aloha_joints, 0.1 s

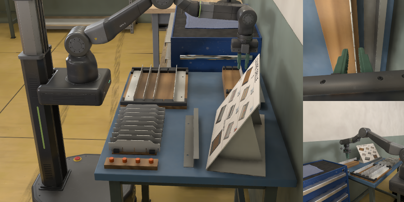R joints -3 69 26 0 86 -87, 800 -24 120, -1 0 -100, 100 0 -1, 20. Torso joints 464. Base. Camera 584 -1817 853, -10 89 -45, 100 9 -3
[-0.055, 1.200, 0.458, 0.001, 1.494, -1.518, 0.18, 0.464, 0.000, 0.000, 0.000]

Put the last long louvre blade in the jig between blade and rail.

[-0.055, 1.207, 0.463, 0.001, 1.475, -1.517, 0.18, 0.464, 0.000, 0.000, 0.000]
